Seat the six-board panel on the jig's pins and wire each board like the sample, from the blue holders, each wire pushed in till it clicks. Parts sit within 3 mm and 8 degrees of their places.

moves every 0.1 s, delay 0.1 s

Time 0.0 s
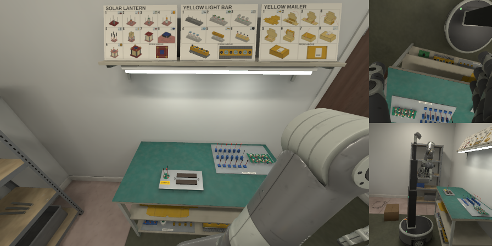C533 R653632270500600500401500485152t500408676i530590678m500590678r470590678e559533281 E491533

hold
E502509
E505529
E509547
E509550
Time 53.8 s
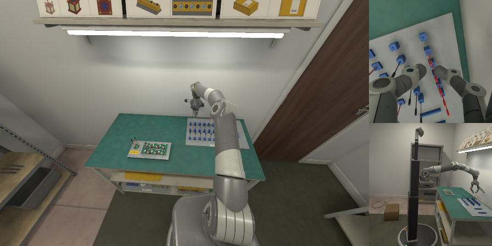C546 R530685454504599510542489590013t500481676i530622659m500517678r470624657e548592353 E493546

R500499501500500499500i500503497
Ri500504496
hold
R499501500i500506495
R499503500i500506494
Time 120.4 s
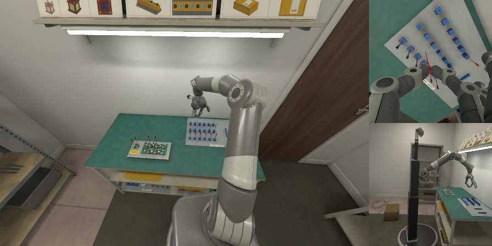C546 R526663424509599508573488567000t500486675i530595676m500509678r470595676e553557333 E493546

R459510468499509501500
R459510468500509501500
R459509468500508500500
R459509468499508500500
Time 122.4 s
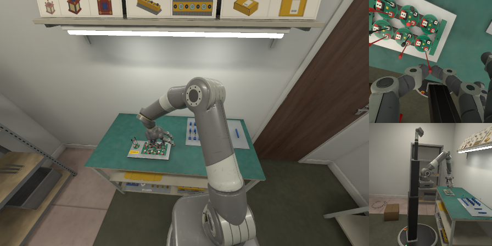C546 R459681372511599502597489521001t500486675i530595676m500510678r470595676e518552328 E493546

Ri500502499r500502499
R501500501500501500500i500502499
R502500503
R502502503
R501505502
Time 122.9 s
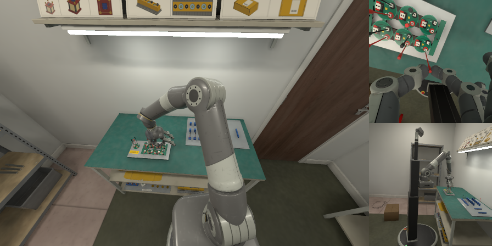C546 R460681373511599502597489521001t500485675i530597675m500510678r470597675e518553328 E493546

R500506501
R500506500
R500504499
hold
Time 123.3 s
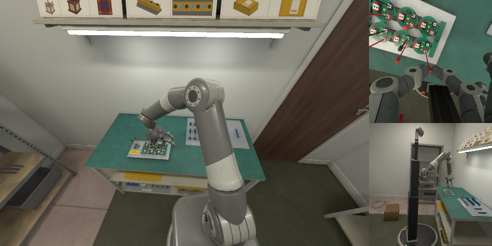C546 R460684373511599502597489520001t500485675i530597675m500510678r470597675e517554329 E493546

R500500500
hold
hold
R500502500
R500503500
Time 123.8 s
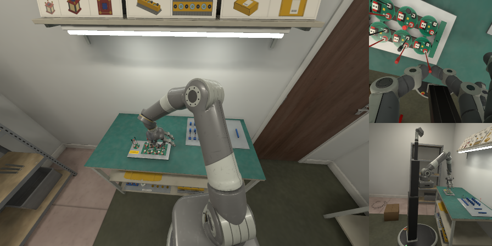C546 R460684373511599502597489521001t500485675i530597675m500510678r470597675e517554330 E493546

R500502500
R500501500t500504499m500495498r500501500
Rt500501500m500498500r500501500
Rt500499500m500501500r500499500
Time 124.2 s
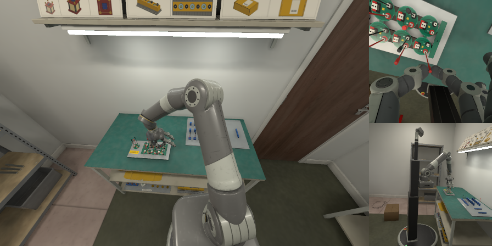C546 R460685373511599502597489521002t500485675i530597675m500510678r470598675e517554330 E493546

Rt500498500m500502500r500499500
Rt500497500m500503500
Rt500496500m500504500
Ri500505498m500505500r500505497
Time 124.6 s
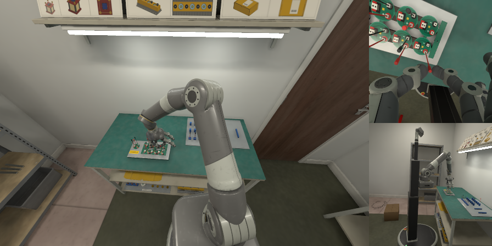C546 R460685373511599502597489521008t500482676i530597675m500513678r470597675e517554330 E493546

Rt500499500i500515491r500515492
Ri500516490r500520488
Ri500516489r500519487
Rt500499500i500513491r500513490
